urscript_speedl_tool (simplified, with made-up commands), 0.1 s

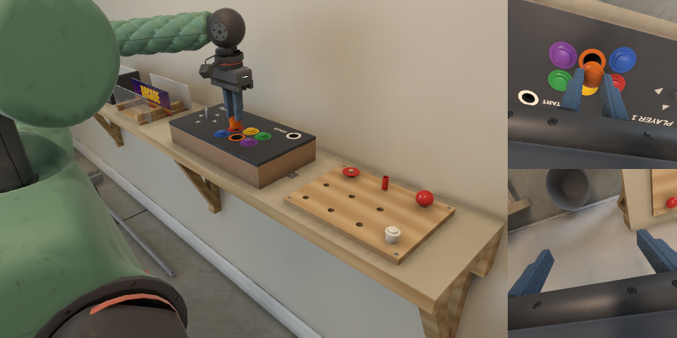R 425 171 428, 0 100 0, -60 0 80, 110. L -74 356 931, 0 100 0, -66 0 75, 23. Camera 491, -3 49 87, 100 7 0

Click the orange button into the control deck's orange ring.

right: speedl(in_tool([0.003, -0.002, -0.001, 0.00, 0.00, 0.00]), a=5)
right: rq_move(0)
left: speedl(in_tool([-0.002, -0.004, 0.071, 0.00, 0.00, 0.00]), a=5)
left: rq_move(225)
